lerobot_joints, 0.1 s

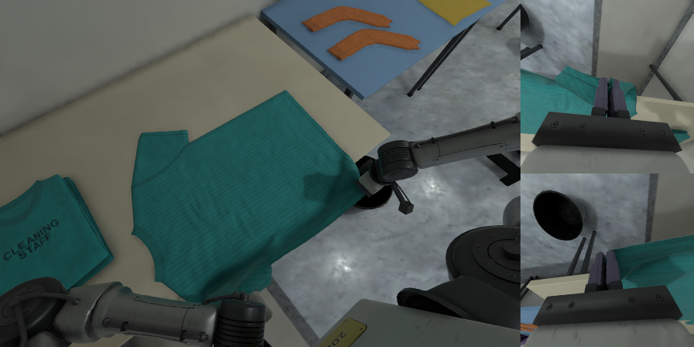R joints 43 94 -95 133 52 -53 52, 213 -434 46, 0 -1 -100, 0 100 -1, 4. L joints 64 13 -108 143 56 -97 133, 168 32 113, 0 0 -100, 0 100 0, 5. Torso joints 377. Base. Head -37 66. Camera 207 -36 703, 32 -24 -92, -60 -80 0
{"right_j1.pos": 43.3, "right_j2.pos": 94.4, "right_j3.pos": -94.5, "right_j4.pos": 132.7, "right_j5.pos": 51.8, "right_j6.pos": -52.7, "right_j7.pos": 51.6, "right_grip.pos": 4, "left_j1.pos": 64.3, "left_j2.pos": 12.5, "left_j3.pos": -108.3, "left_j4.pos": 143.4, "left_j5.pos": 56.4, "left_j6.pos": -96.9, "left_j7.pos": 133.1, "left_grip.pos": 5, "t1.pos": 377.5, "forward.pos": 0.0, "left.pos": 0.0, "turn_left.pos": 0.0, "pan.pos": -37.1, "tilt.pos": 66.3}

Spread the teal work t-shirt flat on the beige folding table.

{"right_j1.pos": 43.6, "right_j2.pos": 93.9, "right_j3.pos": -93.9, "right_j4.pos": 132.0, "right_j5.pos": 54.0, "right_j6.pos": -53.6, "right_j7.pos": 50.2, "right_grip.pos": 0, "left_j1.pos": 64.7, "left_j2.pos": 13.3, "left_j3.pos": -107.6, "left_j4.pos": 143.3, "left_j5.pos": 57.5, "left_j6.pos": -96.2, "left_j7.pos": 132.1, "left_grip.pos": 7, "t1.pos": 377.5, "forward.pos": -0.1, "left.pos": 0.0, "turn_left.pos": 0.0, "pan.pos": -37.1, "tilt.pos": 66.3}
